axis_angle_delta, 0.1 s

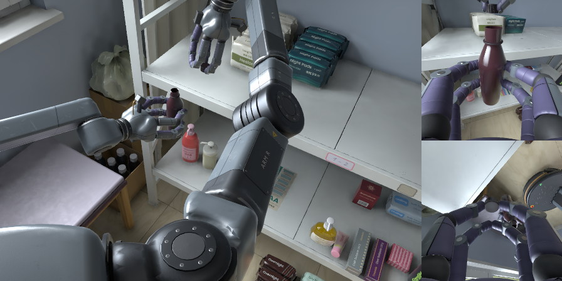R 763 -416 685, 1 28 -96, -100 4 0, 23, tips 22 -21 175, 22 22 175, -22 7 171, -22 -7 171. L 697 -325 563, 48 -84 -26, -87 -50 1, 41, tips 22 30 175, 22 -30 175, -22 -31 175, -22 30 175. Camera -98 -192 1299, 65 -21 -73, -25 -97 5

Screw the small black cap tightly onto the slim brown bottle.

right position: -1.6 1.3 0.8; rotation: 0.00 0.01 1.00 20.5; gripper: 0.8; thumb: 0.0 1.6 -0.6; index: 0.0 -2.4 -0.9; middle: 0.0 -0.9 -0.4; ring: 0.0 0.9 -0.4
left position: 0.0 0.0 0.0; gripper: 2.7; thumb: 0.0 -2.0 -0.7; index: 0.0 2.9 -1.1; middle: 0.0 3.1 -1.1; ring: 0.0 -3.2 -1.2
